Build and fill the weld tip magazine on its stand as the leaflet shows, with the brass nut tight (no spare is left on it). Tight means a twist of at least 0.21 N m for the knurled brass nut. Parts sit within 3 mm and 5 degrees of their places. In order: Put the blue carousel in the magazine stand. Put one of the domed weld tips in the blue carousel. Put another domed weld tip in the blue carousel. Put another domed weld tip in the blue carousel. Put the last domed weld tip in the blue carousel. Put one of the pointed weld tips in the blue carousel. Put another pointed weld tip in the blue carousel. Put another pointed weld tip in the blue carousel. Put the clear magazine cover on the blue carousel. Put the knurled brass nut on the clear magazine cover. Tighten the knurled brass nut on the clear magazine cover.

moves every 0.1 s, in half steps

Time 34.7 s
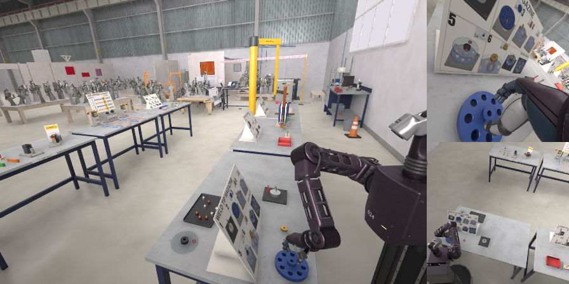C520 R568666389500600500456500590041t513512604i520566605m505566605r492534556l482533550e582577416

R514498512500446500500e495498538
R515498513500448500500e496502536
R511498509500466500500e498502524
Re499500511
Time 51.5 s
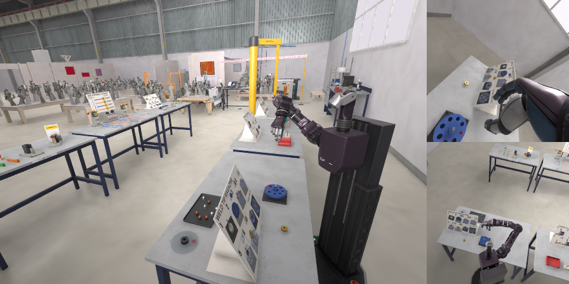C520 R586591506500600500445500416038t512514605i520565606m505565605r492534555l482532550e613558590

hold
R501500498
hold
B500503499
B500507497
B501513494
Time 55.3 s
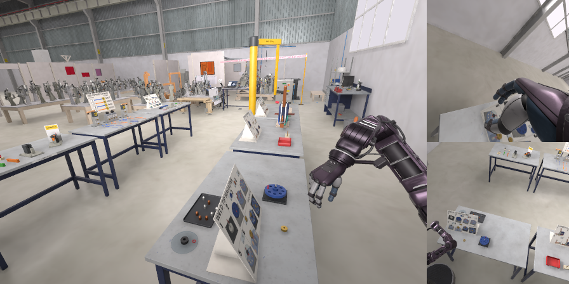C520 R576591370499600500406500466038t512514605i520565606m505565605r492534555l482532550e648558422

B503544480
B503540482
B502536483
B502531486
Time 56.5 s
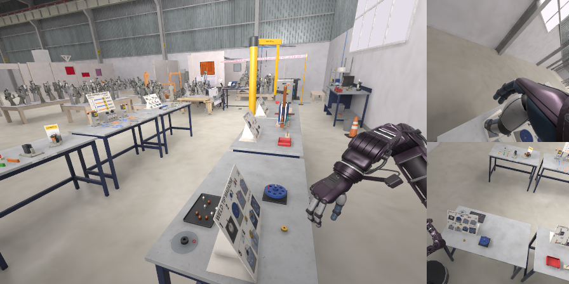C520 R567591353499600500403499475038t512514605i520565606m505565605r492534555l482532550e642558397

R488502489501500498500 B521535482
B526543477
B531549473
B534553471
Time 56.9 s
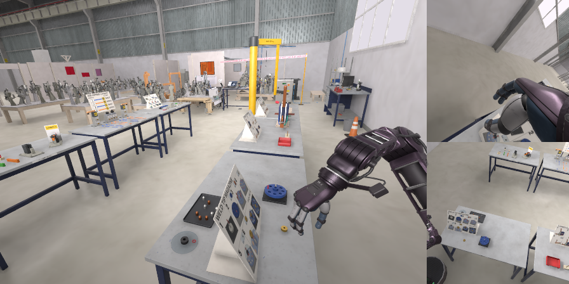C520 R553591346500600500402500481038t512514605i520565606m505565605r492534555l482532550e631557387

B535556469
B535555469
B533553471
B531549473
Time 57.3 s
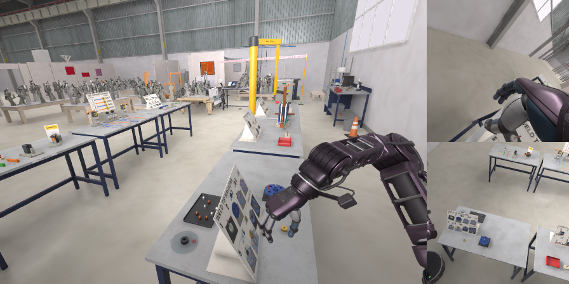C520 R536591342500600500401500489038t512514605i520565606m505565605r492534555l482532550e616558374

B526542477
B521535481
B515525486
B509514492
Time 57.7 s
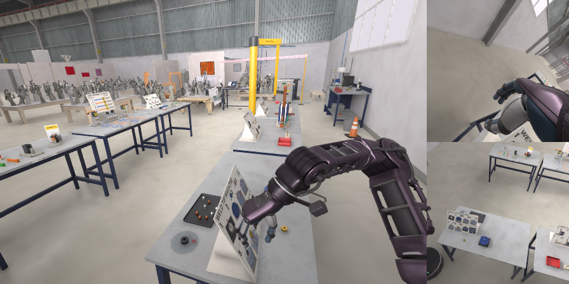C520 R521592339500600500400500496038t512514605i520565606m505565605r492534555l482532550e606558367

hold
hold
R504498500
hold
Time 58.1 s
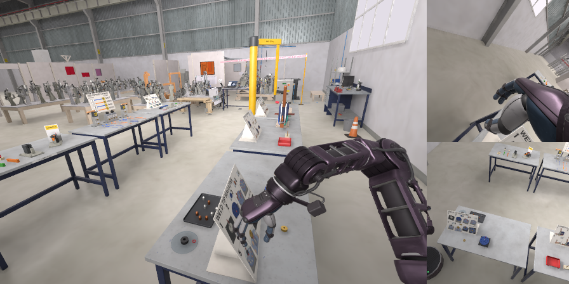C520 R521591339499600500400500496038t512514605i520565606m505565605r492534555l482532550e605558367

hold
hold
hold
hold
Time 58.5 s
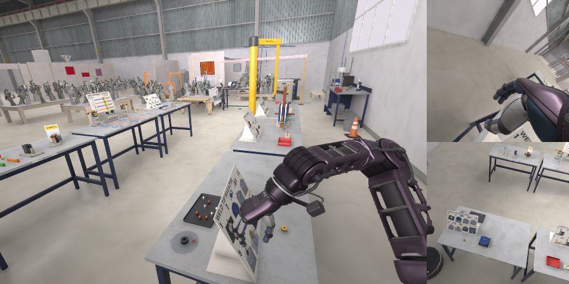C520 R520591339500600500400500496038t512514605i520565606m505565605r492534555l482532550e605558367

hold
B503503498
B507506496
B511510493
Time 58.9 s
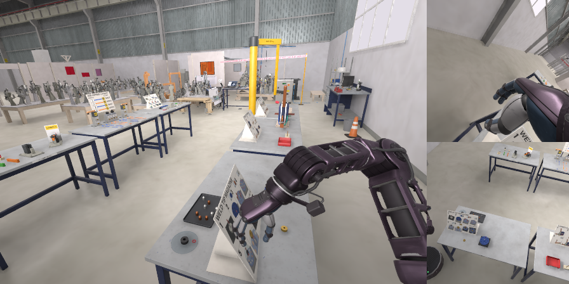C520 R520591339499600500400499497038t512514605i520565606m505565605r492534555l482532550e604558366

B514513491
B517517489
B521520487
B525523484
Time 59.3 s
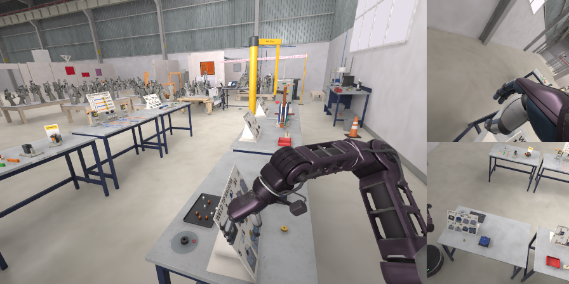C520 R512591341500600500400500500038t512514605i520565606m505565605r492534555l482532550e597557365

B528526482
B531529480
B534532479
B537534477
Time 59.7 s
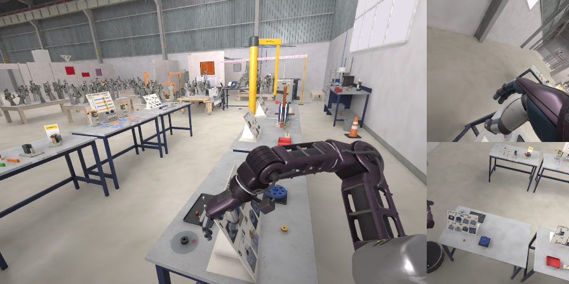C520 R499591344500600500400500506038t512514605i520565606m505565605r492534555l482532550e585558364

B541537475
B543539473
B545541471
B548543470
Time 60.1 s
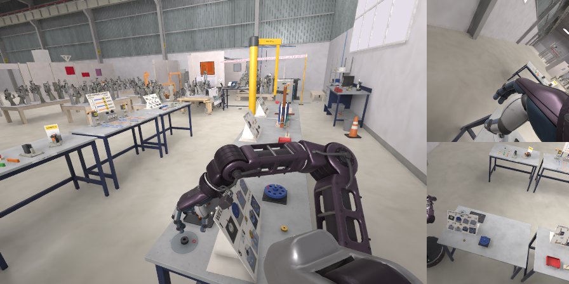C520 R481591350500600500401500514038t512514605i520565606m505565605r492534555l482532550e569558363

B550545469
B551546468
B553548467
B555550466
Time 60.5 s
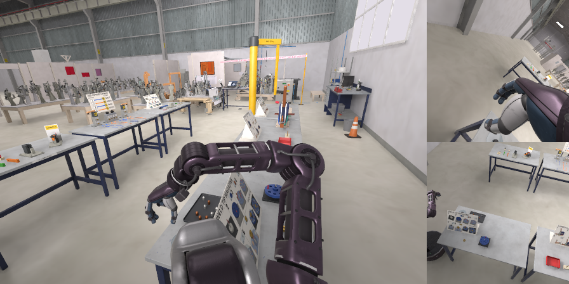C520 R461591359500600500403500523038t512514605i520565606m505565605r492534555l482532550e549558364

B556551465
B557551464
B558551464
B557551465
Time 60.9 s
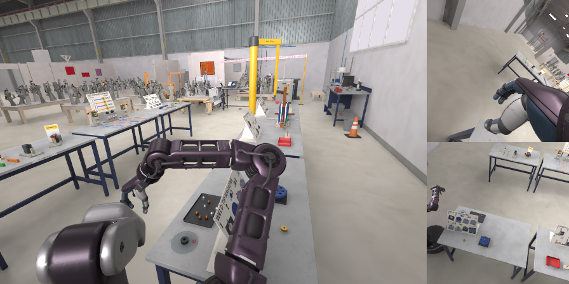C520 R439591371500600500406500533038t512514605i520565606m505565605r492534555l482532550e528558367

B557551465
B557551464
B556551464
B556551465
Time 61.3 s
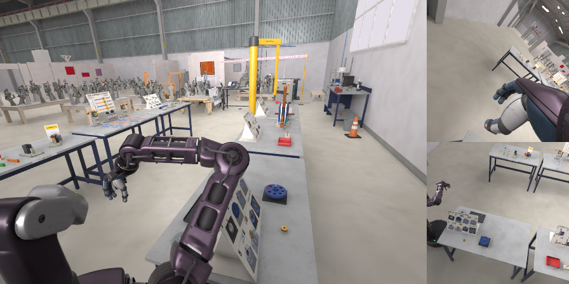C520 R419591386500600500410500543038t512514605i520565606m505565605r492534555l482532550e507558372

B555549466
B554548467
B552547468
B550546469
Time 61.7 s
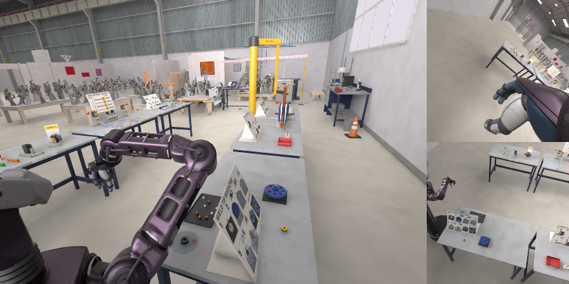C520 R401591402500600500414500551038t512514605i520565606m505565605r492534555l482532550e487558379

B548544469
B547542470
B545540472
B542538474
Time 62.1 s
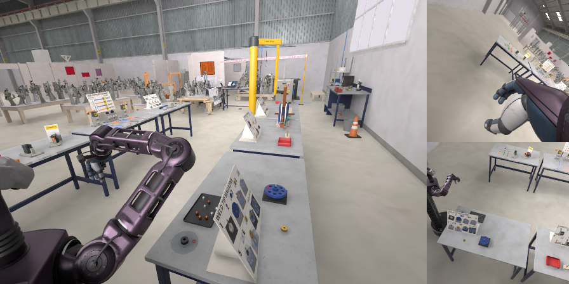C520 R387591417500600500419500559038t512514605i520565606m505565605r492534555l482532550e470558386

B539536476
B537534477
B533531479
B529527481
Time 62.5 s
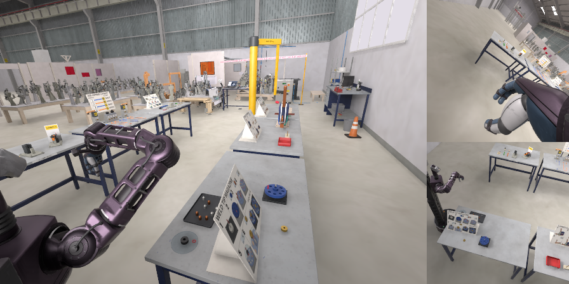C520 R377591430500600500423500564038t512514605i520565606m505565605r492534555l482532550e458558393

B527525483
B524522485
B519518488
B516515490
